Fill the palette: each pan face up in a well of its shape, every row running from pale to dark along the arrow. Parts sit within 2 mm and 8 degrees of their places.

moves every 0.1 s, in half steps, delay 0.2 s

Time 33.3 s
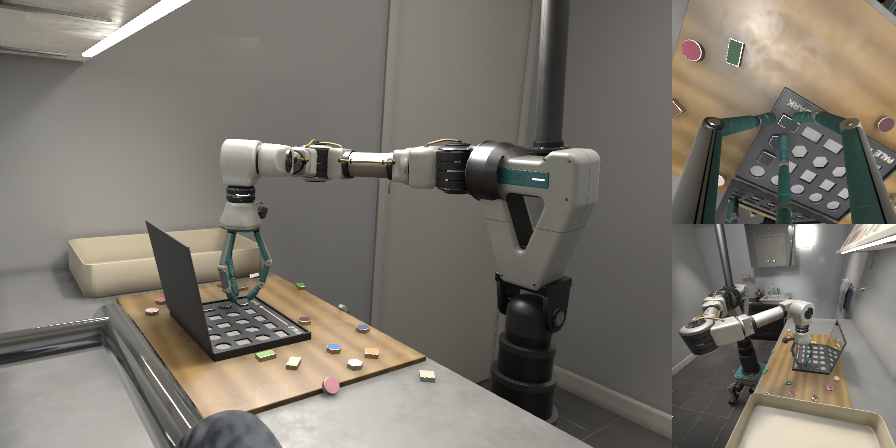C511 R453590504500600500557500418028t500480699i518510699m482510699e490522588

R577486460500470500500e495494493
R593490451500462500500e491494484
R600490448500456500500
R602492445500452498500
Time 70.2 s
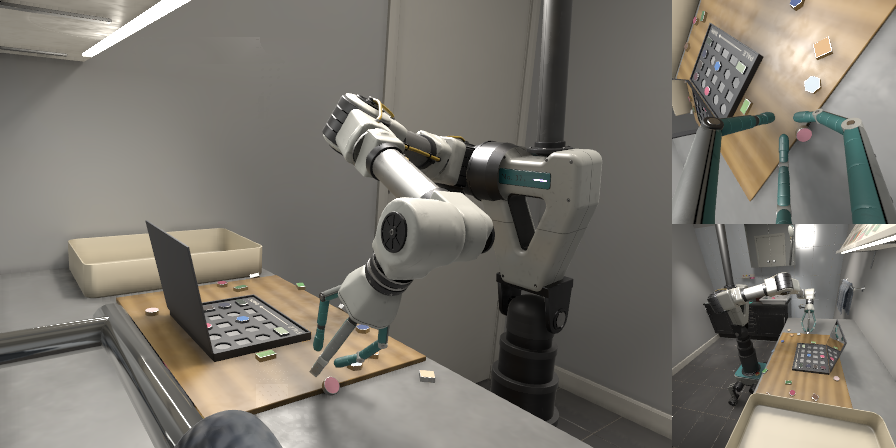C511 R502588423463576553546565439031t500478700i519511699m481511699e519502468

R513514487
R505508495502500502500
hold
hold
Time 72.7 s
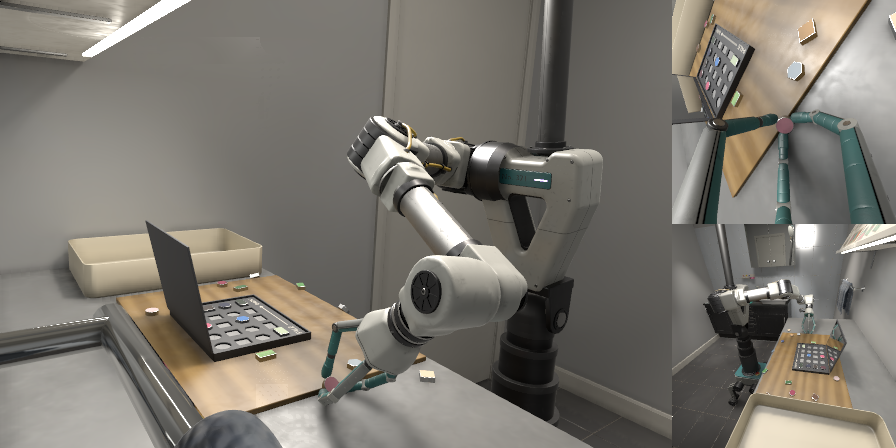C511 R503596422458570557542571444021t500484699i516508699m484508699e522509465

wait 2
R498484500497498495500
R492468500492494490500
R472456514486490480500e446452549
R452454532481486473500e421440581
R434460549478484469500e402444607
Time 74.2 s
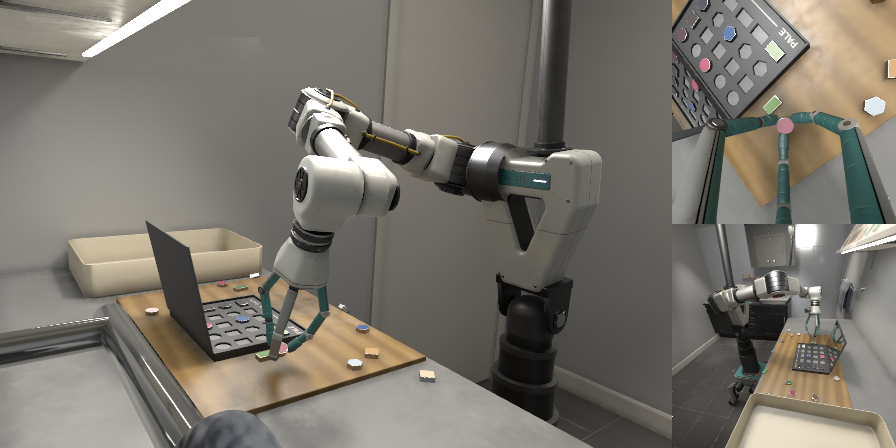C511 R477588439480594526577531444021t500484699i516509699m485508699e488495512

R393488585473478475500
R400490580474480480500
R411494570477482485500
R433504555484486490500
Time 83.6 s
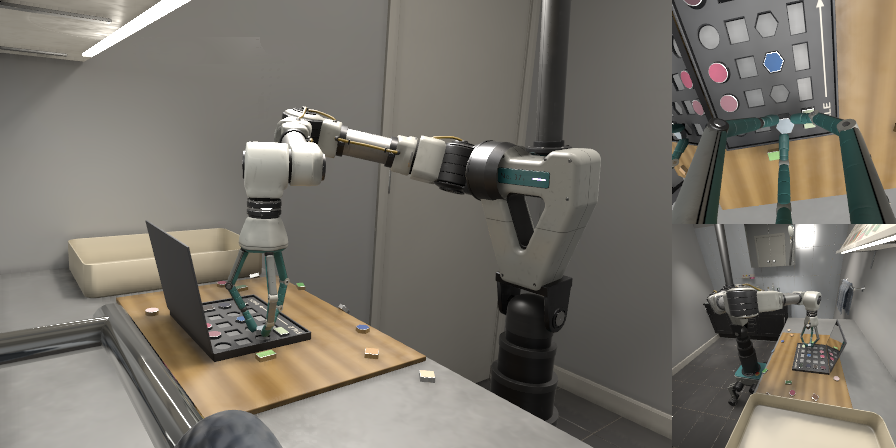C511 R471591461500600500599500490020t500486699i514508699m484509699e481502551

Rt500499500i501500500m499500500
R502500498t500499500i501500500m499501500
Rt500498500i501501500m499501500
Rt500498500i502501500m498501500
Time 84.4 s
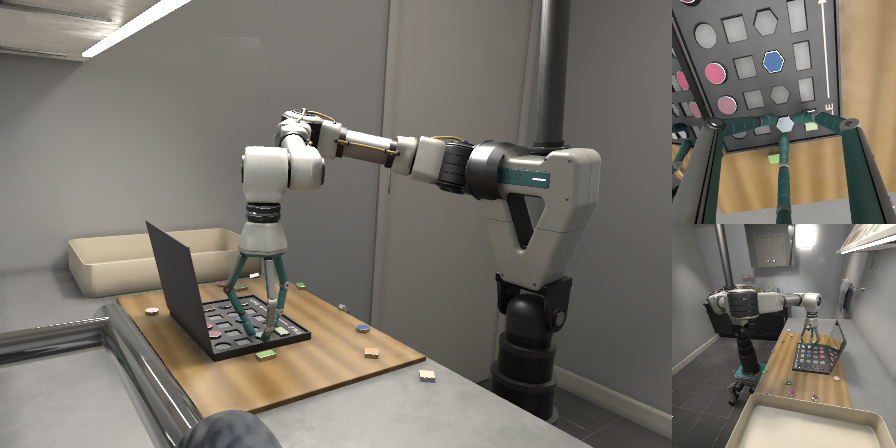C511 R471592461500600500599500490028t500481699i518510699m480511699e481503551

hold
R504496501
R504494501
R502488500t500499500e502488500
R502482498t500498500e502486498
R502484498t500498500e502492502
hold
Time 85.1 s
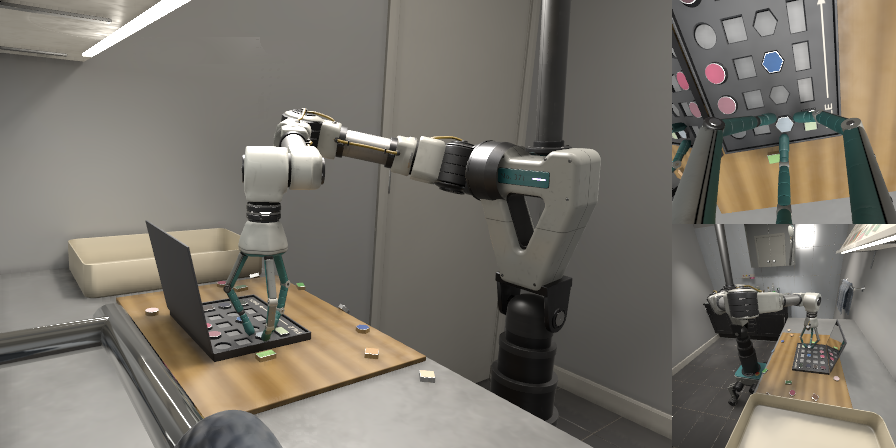C511 R471591461500600500599500490029t500480699i519511699m482511699e481501551

Rm499500500
hold
hold
R513488497t500498500i502501500m499501500
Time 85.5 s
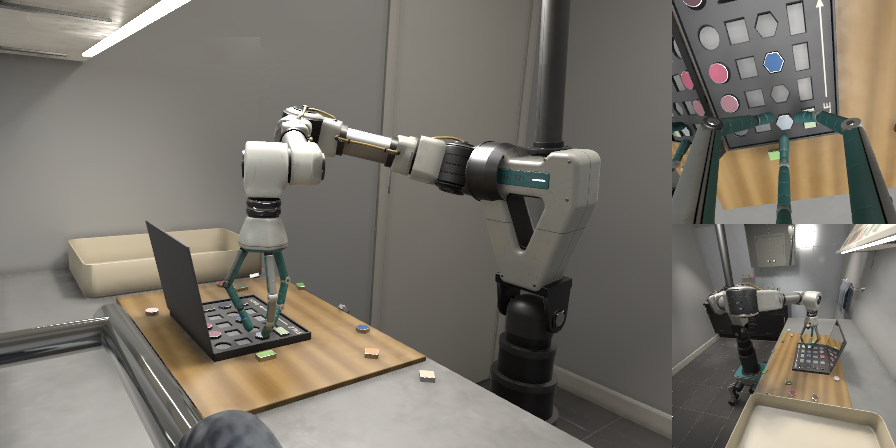C511 R471590461500600500599500490031t500479699i519511699m481511699e482501551

R526480495m499501500
R550480488
R575486484500502500500
R601492479
R618492475e503484470
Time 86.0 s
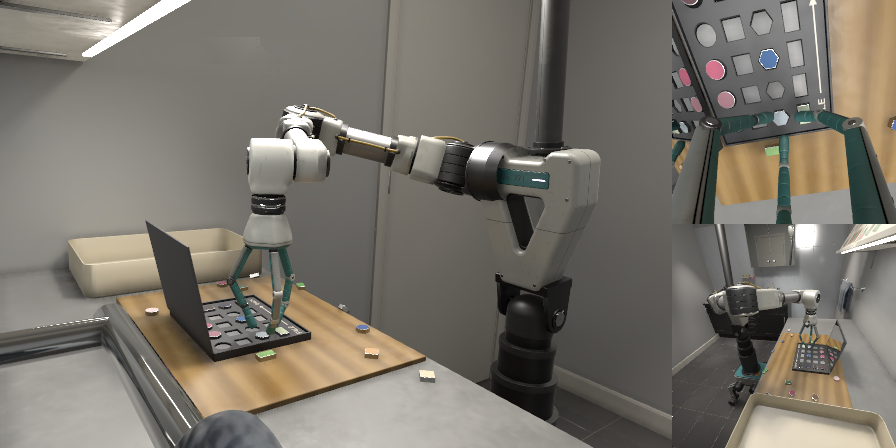C511 R475588460500600500599500490034t500477699i521512699m480512699e482500550

R629492473
R633492472500502498500
R631494474
R625494474
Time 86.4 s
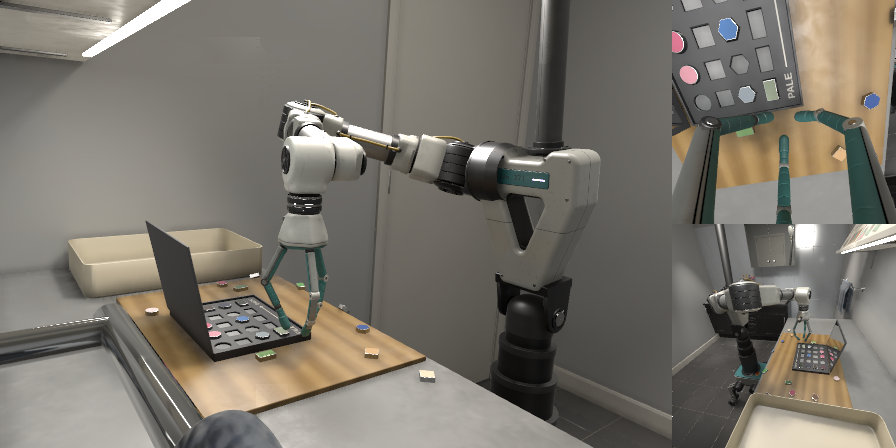C511 R494587456500600500599500489035t500477699i521512699m480512699e482497545

R612492478e505482450
R597492480500502500500
R573500485
R549510490
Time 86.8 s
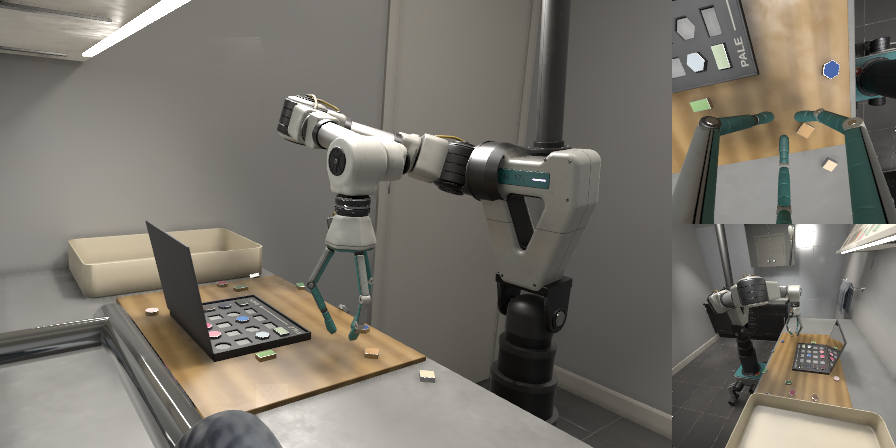C511 R513586452500600500599500488035t500477699i521512699m480512699e483494536

R528512496
hold
hold
hold
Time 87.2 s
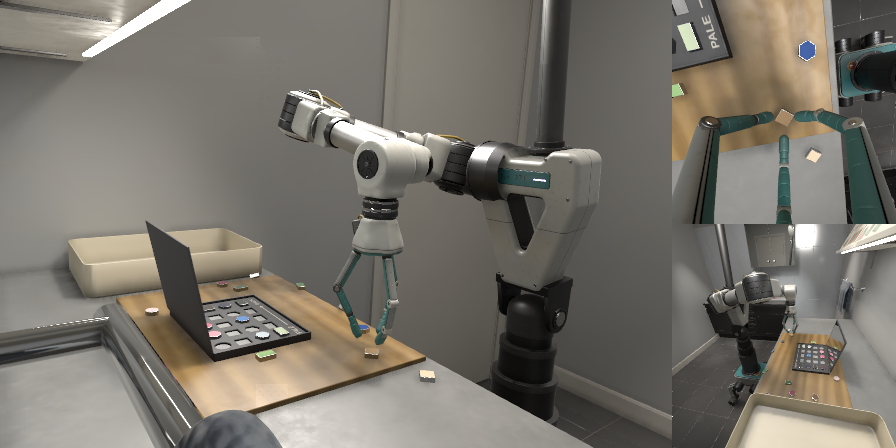C511 R520587451500600500599500487035t500477699i521512699m480512699e484494532

hold
R502518498
R500538498
R500544498
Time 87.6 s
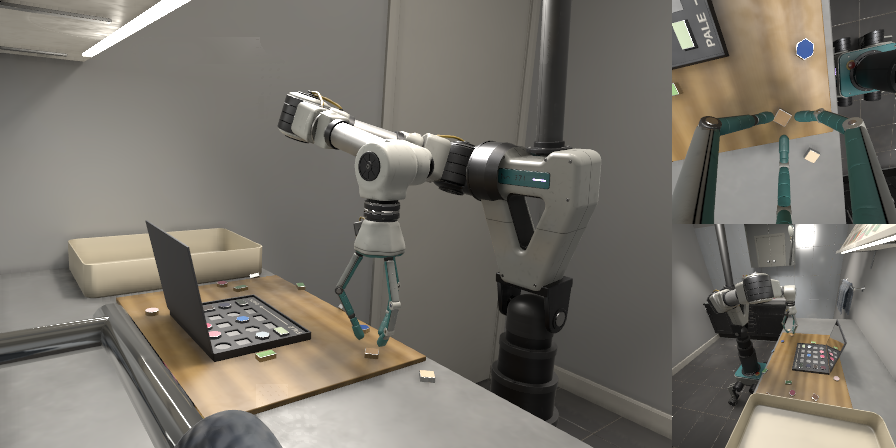C511 R521588451500600500599500487035t500477699i521512699m480512699e484494532

R502534498
R502518498500500500500
hold
hold
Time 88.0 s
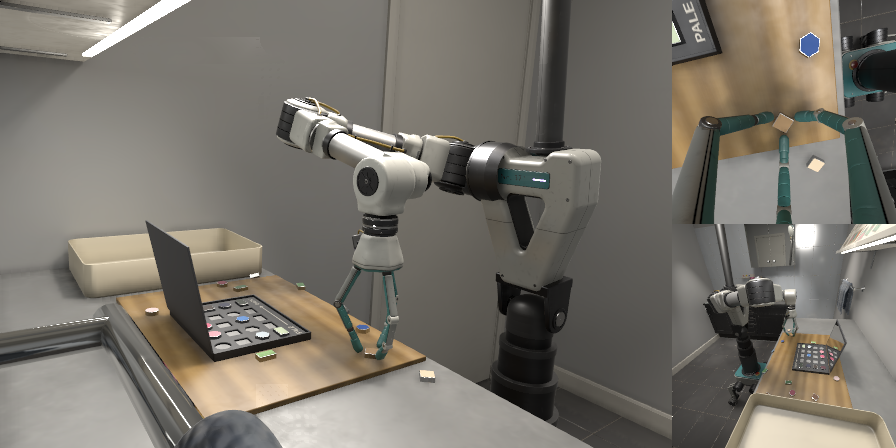C511 R521594451500600500599500487035t500477699i521512699m480512699e483498531

Rt500502500i498499500m502499500
Rt500504500i496498500m504498500
hold
Rt500504500i496498500m504497500
Ri497498499m503498499
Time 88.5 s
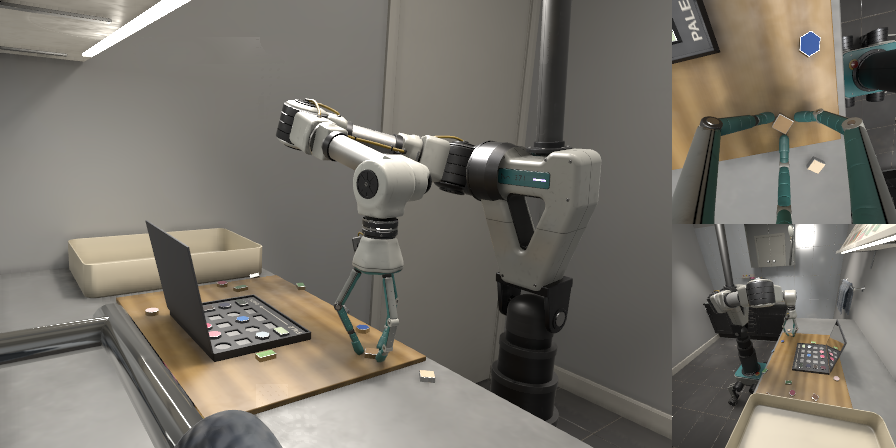C511 R521594451500600500599500487030t500480699i518511699m481511699e483498531

Rt500506498i492495497m509495497
Rm509494497
Rt500506498i491496497m509495497
Rt500504499
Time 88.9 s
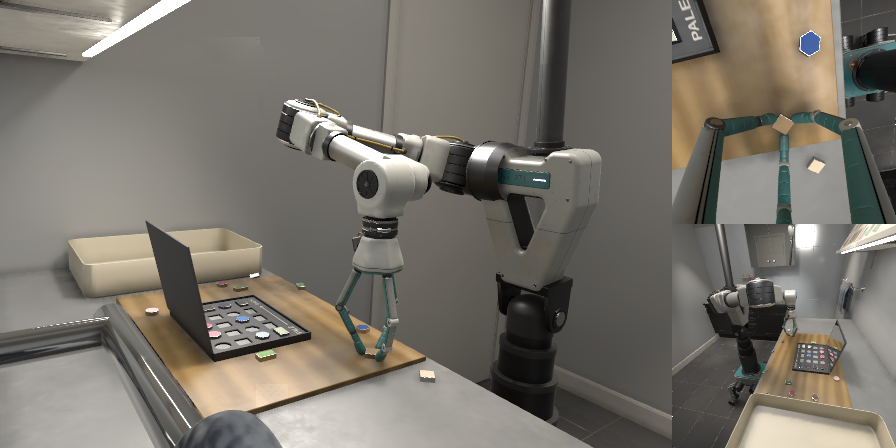C511 R521594451500600500599500487025t500482699i516509699m483510699e483498531

Rm509497498
Ri491497498
Rm509498498
Ri490497498
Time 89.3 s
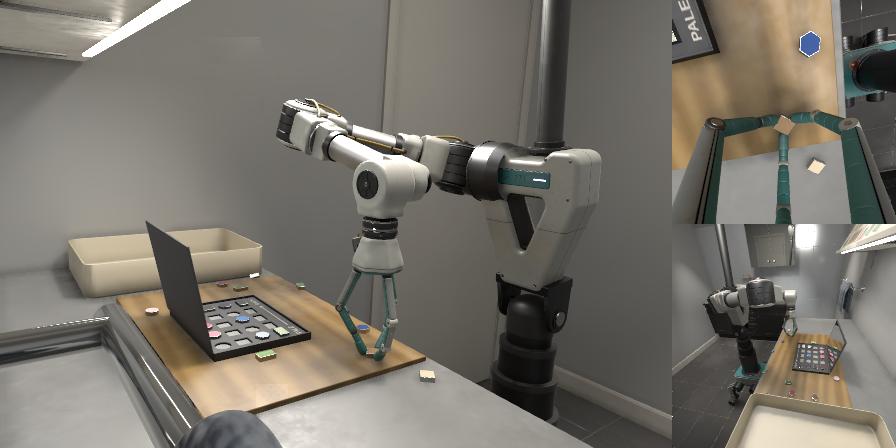C511 R521595451500600500599500487022t500484698i516508699m483509699e483498531

R496492501500504500500
R483482504500508500500
R457476509500518500500t500502500m510498497
R429476517500528500500i490497497
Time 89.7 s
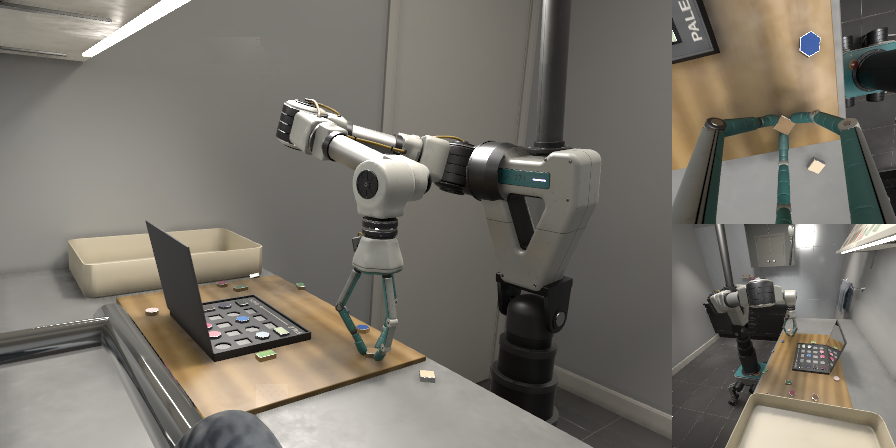C511 R520594451501600500599500486022t500485698i516509699m483509699e483498532

R403478523500536500500e499492561
R386478526500542500500i490498497e498498565
R381478527502546500500e499496559
R383480527502548500500e499504551
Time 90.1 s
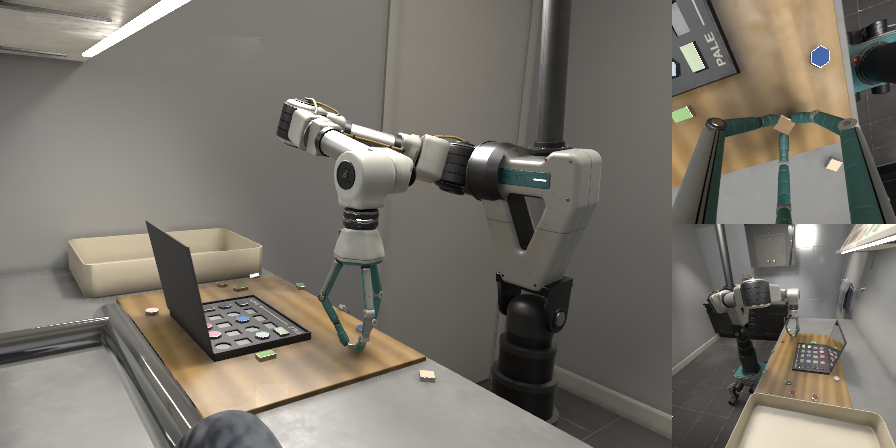C511 R508591453501600500596499471022t500484699i516509699m484509699e482497541

R384480525502548502500e500502545
R386486526502548502500e500504535
R383492527500548502500e500506535
R379496528500548502500i490498497
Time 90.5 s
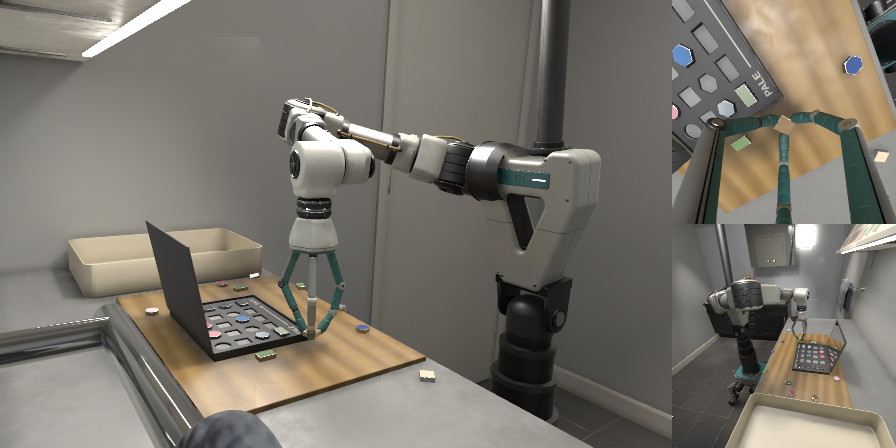C511 R489588458501600500585499447023t500484699i516509699m484509699e482497548

R381494529500546502500t500501500
R390492527502540502500m510498498
R407496522502532500500
R431508515502522500500
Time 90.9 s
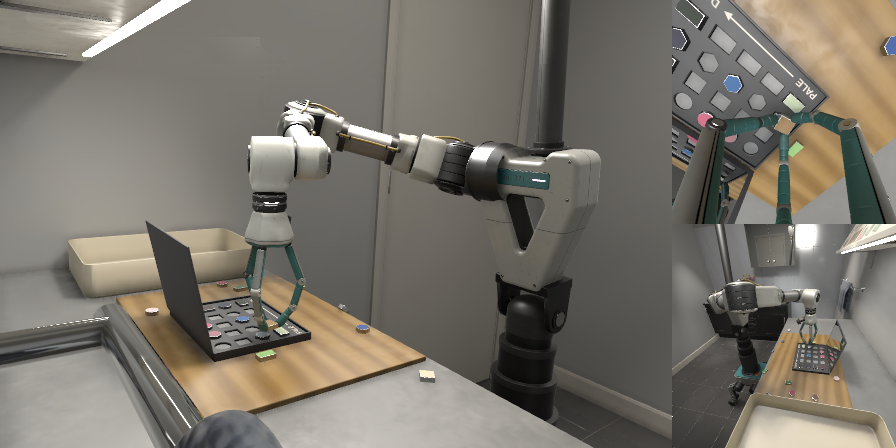C511 R469587462501600500568499427023t500484699i516509699m484509699e482498552

R457512509500512502500m511498497
R480510506i490499497m510499497
hold
hold
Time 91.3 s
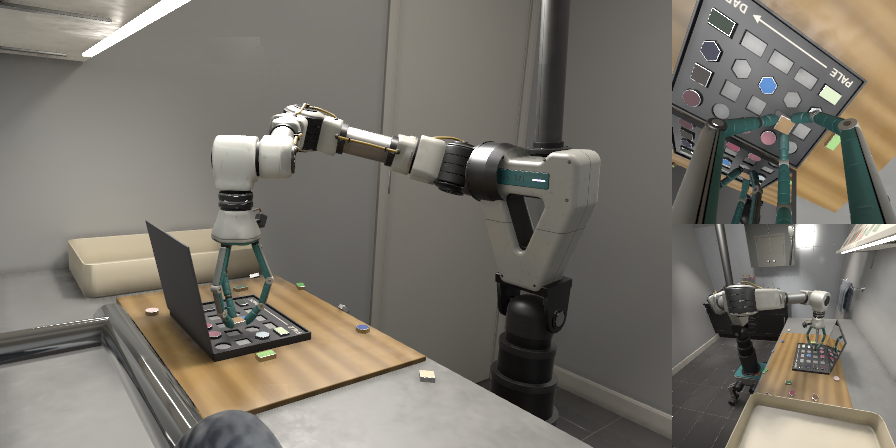C511 R458588464501600500559500419023t500484699i516509699m484509699e482500552

R502498498
Rm510498497
R502498498
R502506500500504500500
R502514502500506500500
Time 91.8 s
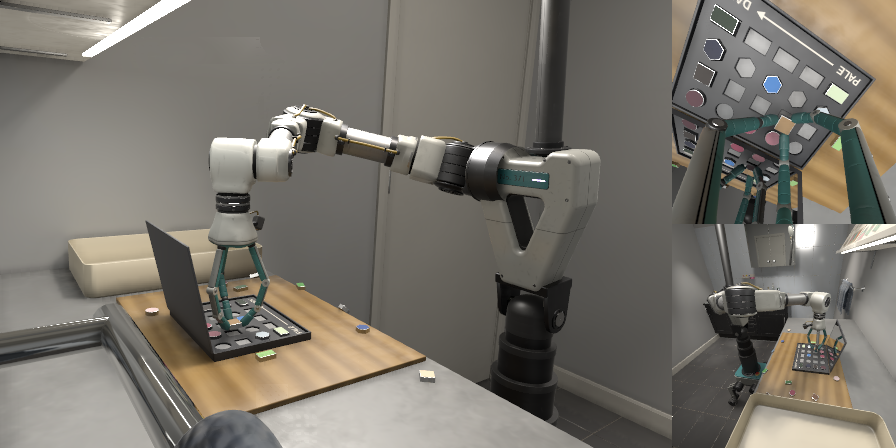C511 R457589464500600500558500419023t500484699i516509699m484510699e482500552

R502516502e498506498
R502514500i492499498m508499498
Rt500501500i497500499m503500499
Rt500499500i501500500m499500500
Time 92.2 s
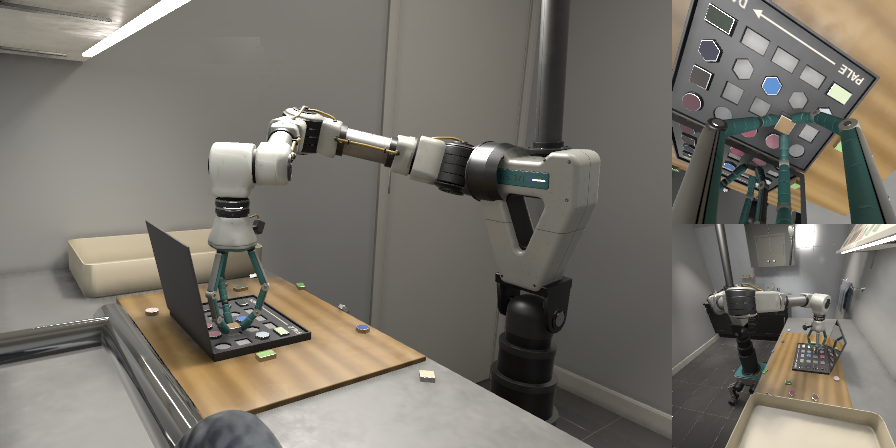C511 R457591465501600500556500417023t500484699i516509699m484510699e482501552

Rt500498500i501501500m499501500
Rt500497500i501501500m498501500
Rt500497500i502501500m498502500
Rt500497500i503502500m497502500
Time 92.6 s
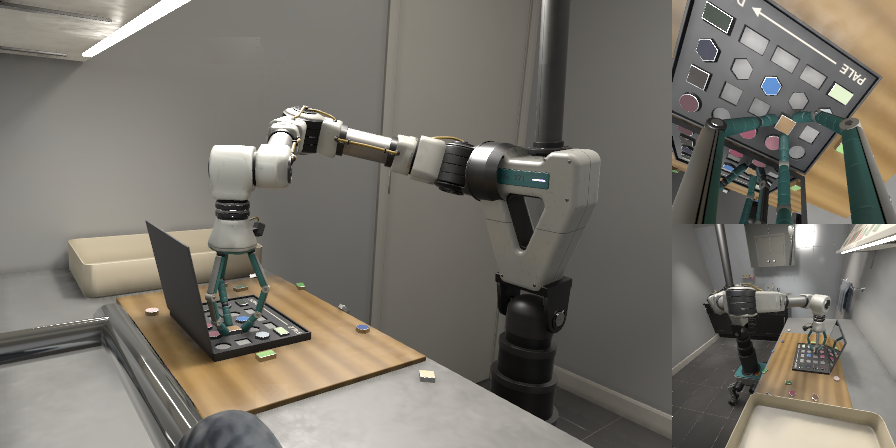C511 R457592465501600500556500417027t500482699i518510699m482510699e482501552

Ri503502500m497502500
Rm497502500
hold
Rm498501500
R502496500
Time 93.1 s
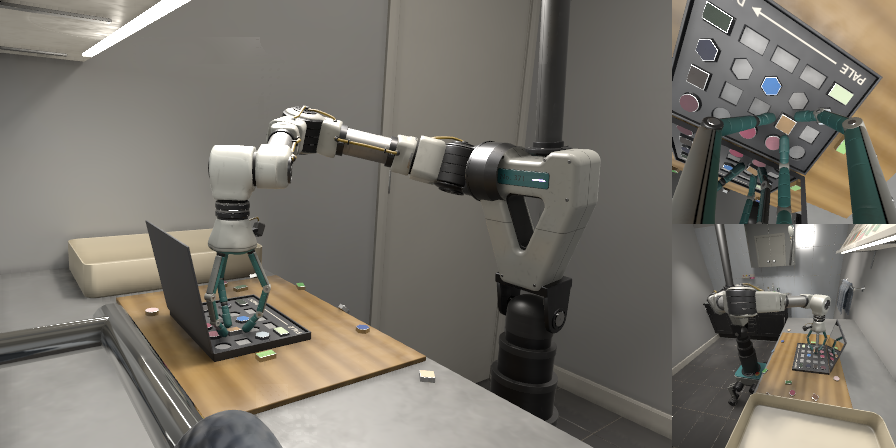C511 R457592465501600500556500417034t500479699i521512699m479513699e482501552

R502494500
R502488500m501499500
R504482499t500498500i499500500
R504484499m502499500
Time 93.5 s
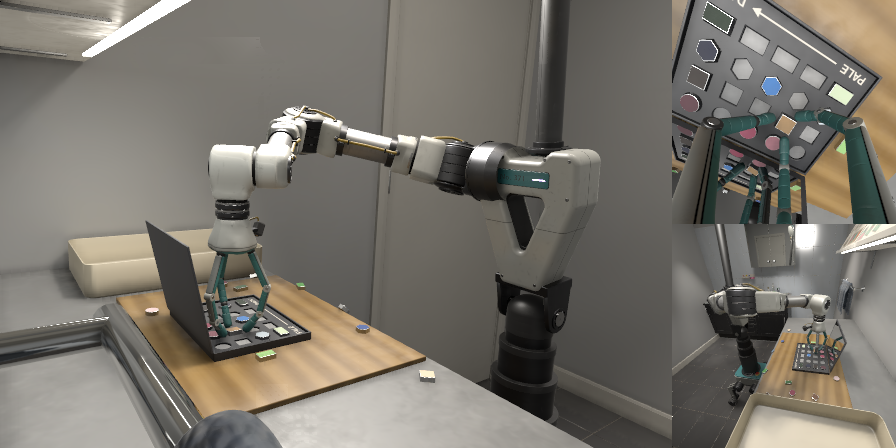C511 R457592465501600500556500417035t500479699i521512699m478513699e482501552

Rt500498500
hold
hold
R516494518
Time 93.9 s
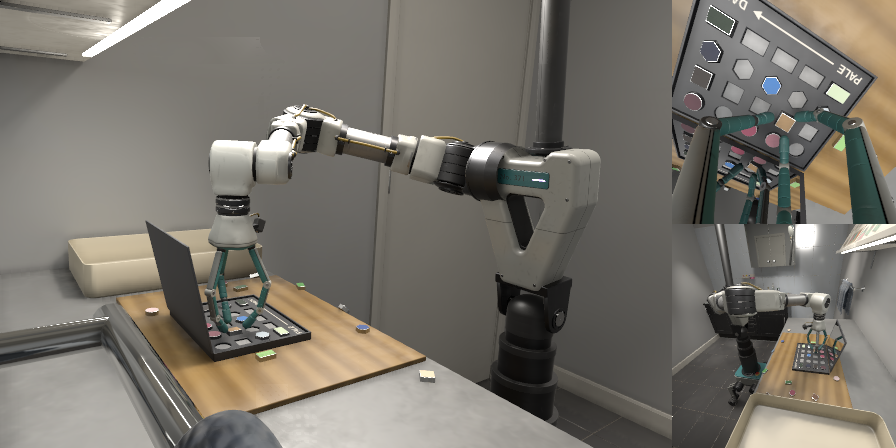C511 R457590465501600500556500417034t500477699i520512699m480512699e482500552

R530492531
R528498533
R518506520
R509510506
hold
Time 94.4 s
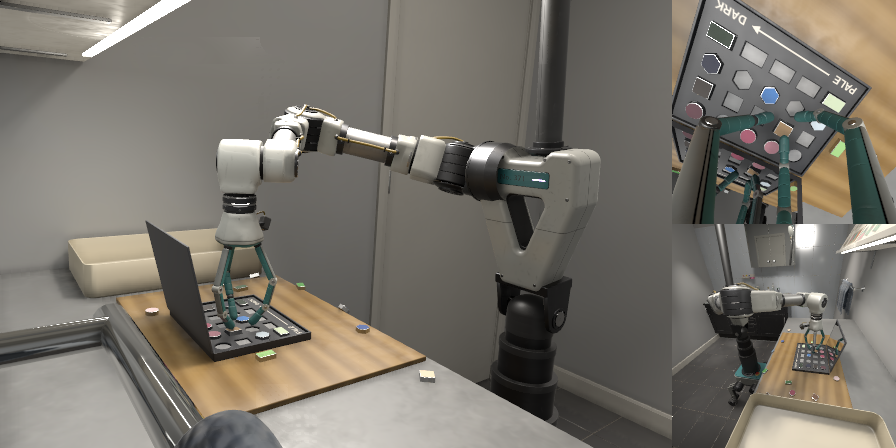C511 R460589469500600500556500417034t500477699i520512699m480512699e482500557

R504494499
R503484497m500500501
R490484481e499490477
R479488467
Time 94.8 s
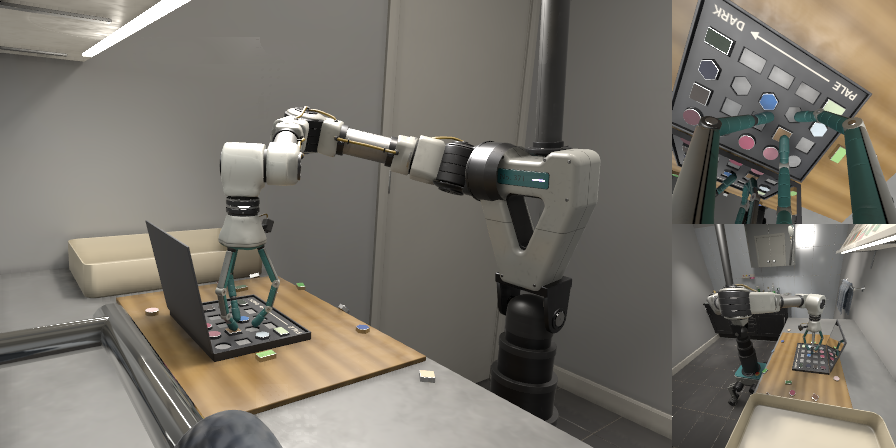C511 R461590469501600500556500417034t500477699i520512699m480512699e482501557

R481494467
hold
hold
hold
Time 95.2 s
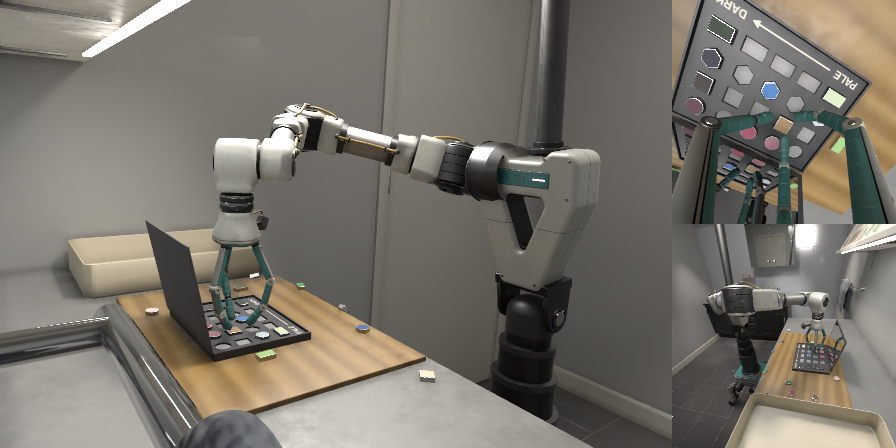C511 R458589465501600500556500417034t500477699i520512699m480512700e482499552

hold
hold
R501490515500510502500i499499500m502498499
R499482531500520500500t500504499i494496498m507495497
R496482554500532500500t500501501i499499501m502499500
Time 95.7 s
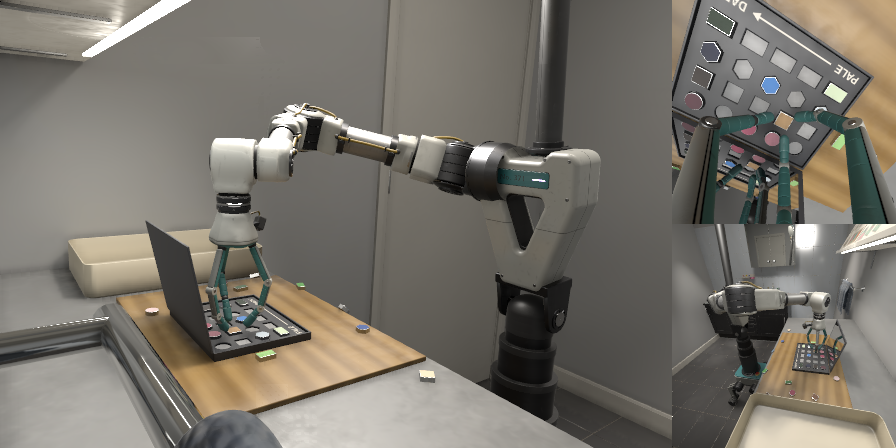C511 R457589465501600500556500417034t500477699i520512699m480512700e482499552

R495490571500540500500t500501500i498499500m502499500
R494498583500546500500t500505499i494496499m506497499
R493500589500548500500t500501500i501500500m499501500e516506577
R493500589502550500500t500499501i502501501m497502501e518506574
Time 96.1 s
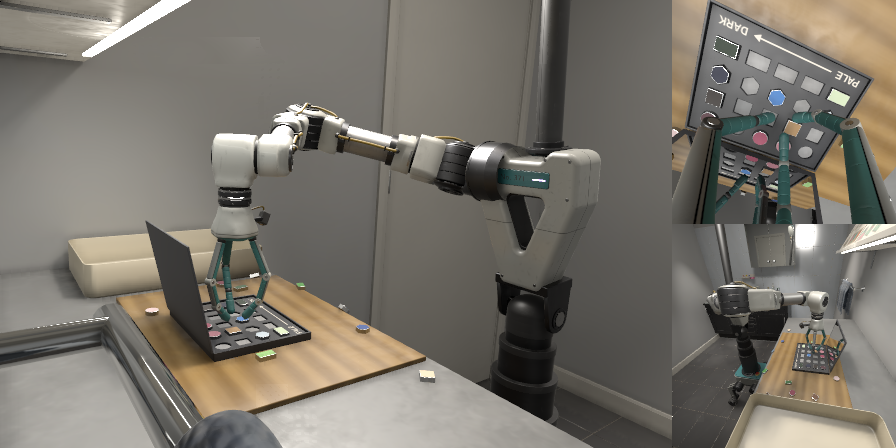C511 R456587473500600500541500409027t500479699i517510699m484509699e483499562

R493496585502550500500i504503501e521506572
R494494581502550500500e522506568
R495494579500550500500
R495494579500550500500
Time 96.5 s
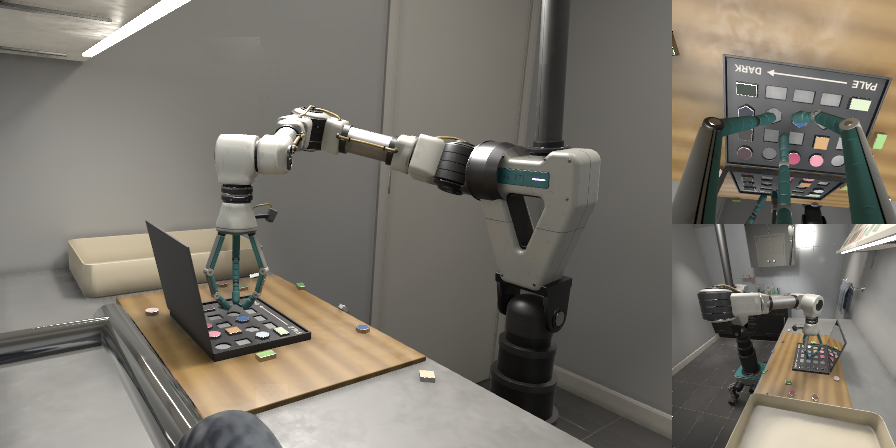C511 R454587487500600500514500401028t500479700i518510699m483510699e486500574

R495494579500548500500
R495496579502548500500
R493498578502548500500
R494498581500550500500
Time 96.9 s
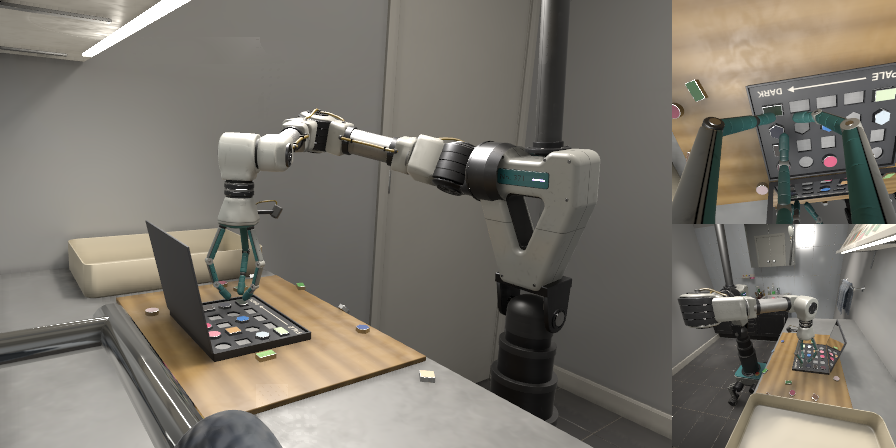C511 R453587500500600500486500401029t500479700i518511699m482510699e491502586

R494498583500550500500
R493496587500550500500
R494494591500550498500e538522560
R494492593500548498500e542520561
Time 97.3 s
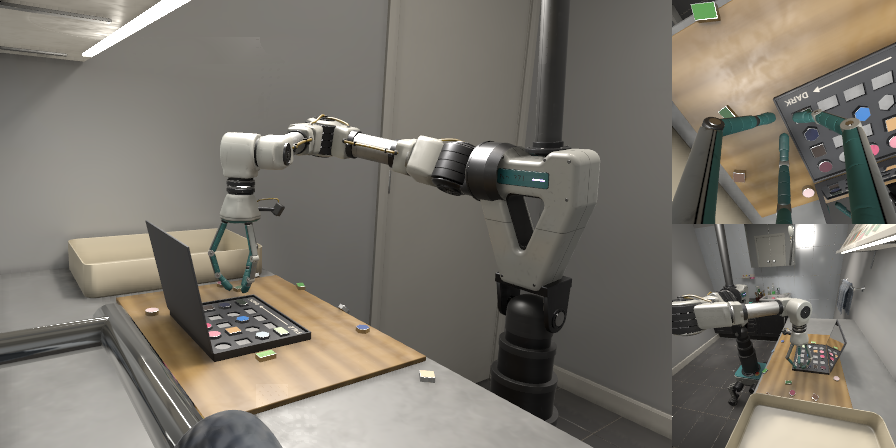C511 R451587513500600500459499409029t500479700i518511699m482510699e496506596

R494492591500546500500
R495500577502536500500
R496510556502524500500
R499510533
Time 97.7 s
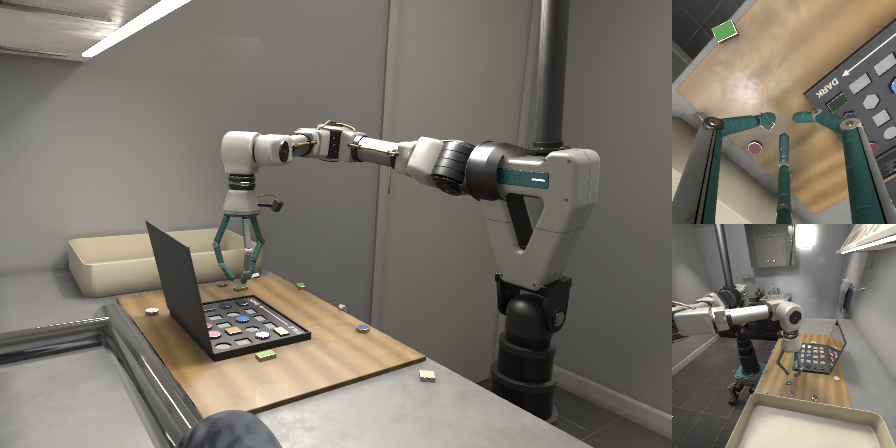C511 R450586528500600499437499423029t500479700i518511699m482510699e502510606

R500506516
hold
hold
hold
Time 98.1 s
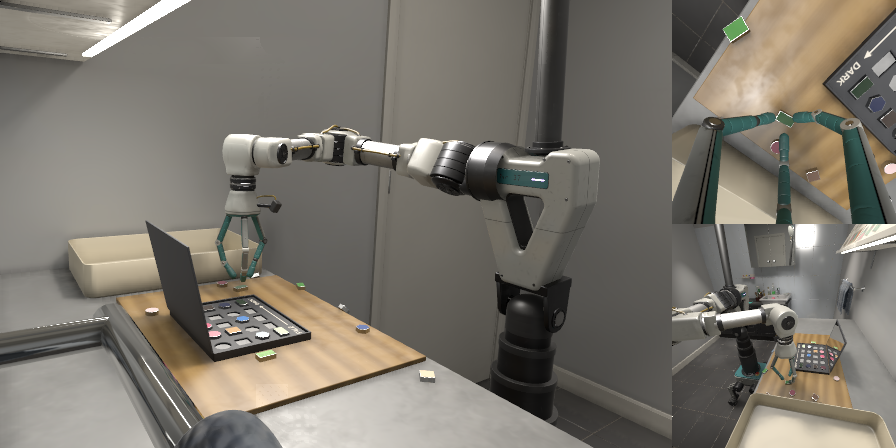C511 R449588534500600500431500428029t500479700i518511699m482510699e504511608

R503518497
R505534495500502500500
R505540497
R505532497
hold
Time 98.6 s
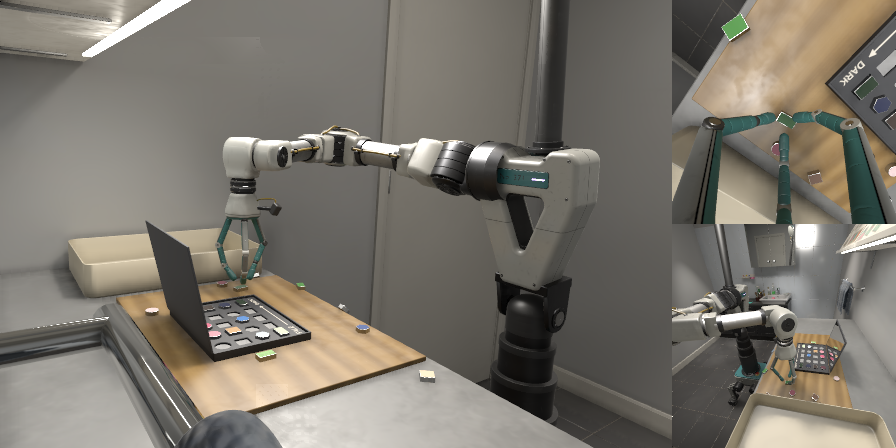C511 R449591534500600500431500428029t500479700i518511699m482510699e504512608

R502506498500500502500
hold
Rt500503500i498499500m502499500
Rt500505500i496498500m504498500
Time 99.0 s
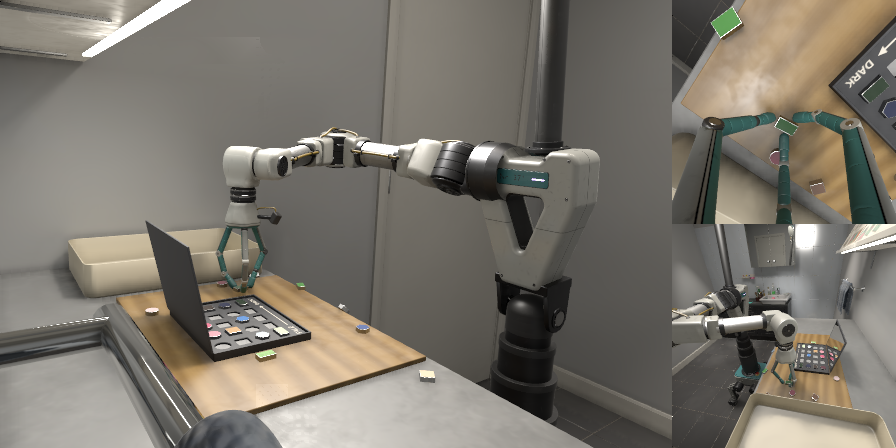C511 R449594534500600500430500428029t500479700i518511699m482510699e504512608

hold
Rt500503499
Rt500507498i494496498m506496498
Rt500508497i492495497m508495497
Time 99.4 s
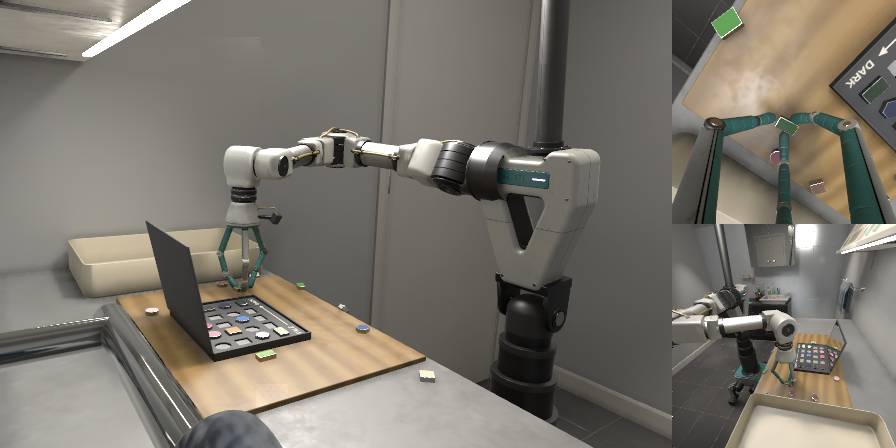C511 R449594534500600500430500428023t500482700i515509699m485509699e504512608

Ri491496497m508496497
Rt500505499m508496498
hold
hold
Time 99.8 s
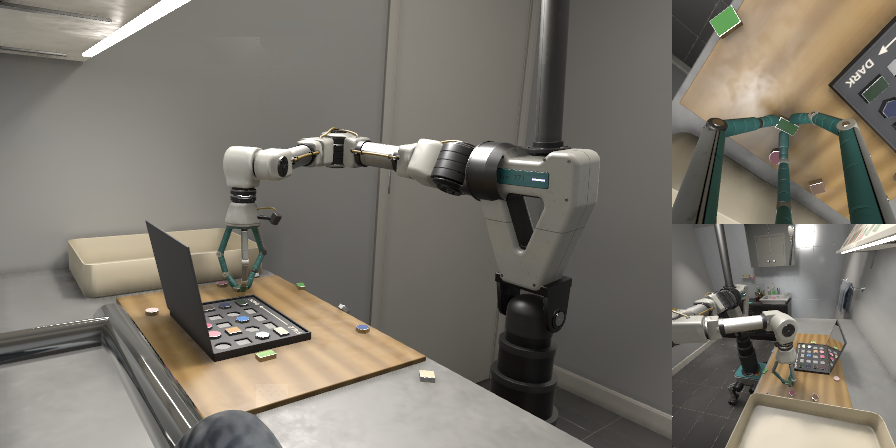C511 R449595534500600500430500428018t500486698i514508699m487507699e504513608

Rt500504499
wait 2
R506486491500490500500
R508474481500480500500
R509470467500466500500m509497497
